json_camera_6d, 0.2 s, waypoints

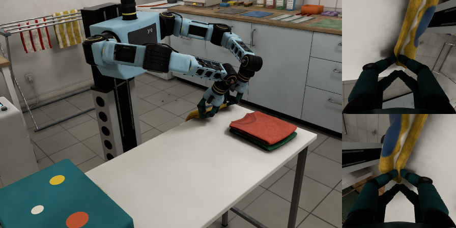R 145 -3 1379, -34 69 64, 77 59 -22, 0, tips 18 -8 131, 19 8 132, -19 6 132, -19 -3 132. L 267 -64 1478, -34 69 65, -78 -59 22, 0, tips 20 5 132, 19 -11 132, -19 -6 130, -19 3 131. Base. Camera 688, -6 -88 -47
{"right": {"position": [0.145, -0.003, 1.379], "rotation": [0.533, -0.423, 0.733, 0.774, 0.593, -0.221], "gripper": 0.000, "thumb": [0.018, -0.008, 0.131], "index": [0.019, 0.008, 0.132], "middle": [-0.019, 0.006, 0.132], "ring": [-0.019, -0.003, 0.132]}, "left": {"position": [0.267, -0.064, 1.478], "rotation": [-0.535, 0.426, -0.730, -0.775, -0.590, 0.225], "gripper": 0.000, "thumb": [0.020, 0.005, 0.132], "index": [0.019, -0.011, 0.132], "middle": [-0.019, -0.006, 0.130], "ring": [-0.019, 0.003, 0.131]}, "base": [0.000, 0.000, 0.000]}

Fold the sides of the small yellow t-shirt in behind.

{"right": {"position": [0.155, -0.003, 1.365], "rotation": [0.533, -0.422, 0.733, 0.774, 0.594, -0.220], "gripper": 0.000, "thumb": [0.018, 0.025, 0.108], "index": [0.019, -0.038, 0.090], "middle": [-0.019, -0.038, 0.090], "ring": [-0.019, 0.042, 0.088]}, "left": {"position": [0.277, -0.064, 1.464], "rotation": [-0.534, 0.425, -0.731, -0.776, -0.590, 0.223], "gripper": 0.000, "thumb": [0.018, -0.030, 0.105], "index": [0.019, 0.035, 0.092], "middle": [-0.019, 0.034, 0.093], "ring": [-0.019, -0.038, 0.092]}, "base": [0.000, 0.000, 0.000]}
